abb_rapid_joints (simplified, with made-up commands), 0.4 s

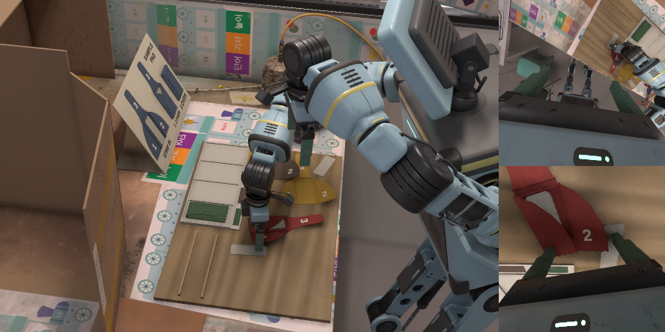R joints 88 37 -104 93 74 -66 -117, 458 -195 791, 0 2 -100, 4 100 2, 106. L joints 145 17 -93 77 -54 106 -116, 431 69 1326, 0 0 -100, 0 -100 0, 110. Torso joints 482. Base. Camera 736 1190 2251, -14 -75 -65, -99 16 3
T_ROB_R: MoveAbsJ [87.6,37.0,-103.9,92.8,73.5,-65.6,-116.8], v10, fine, tool0;
T_ROB_R: g_MoveTo 105.8;
T_ROB_L: MoveAbsJ [145.5,16.8,-93.2,77.0,-54.1,106.0,-115.6], v10, fine, tool0;
T_ROB_L: g_MoveTo 110.0;
Set_torso [482.4];
Set_base [0.0,0.0,0.0];

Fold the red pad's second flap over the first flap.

T_ROB_R: MoveAbsJ [87.1,37.6,-103.9,92.1,74.2,-64.7,-118.3], v20, fine, tool0;
T_ROB_R: g_MoveTo 91.1;
T_ROB_L: MoveAbsJ [145.6,16.7,-93.1,76.6,-54.1,106.2,-115.7], v10, fine, tool0;
